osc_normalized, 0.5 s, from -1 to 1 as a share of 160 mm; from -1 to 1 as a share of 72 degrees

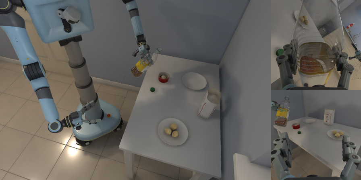R 480 -19 242, 5 100 -1, 100 -5 2, 104. L 248 449 232, 93 -27 -26, -1 -72 70, 75. Camera 1064 -95 1075, -57 31 -76, 48 88 0

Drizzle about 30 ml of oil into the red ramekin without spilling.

[-0.001, 0.000, -0.283, 0.000, 0.000, 0.000, -1.00, 0.004, -0.001, -0.283, 0.000, 0.000, 0.000, -0.26]
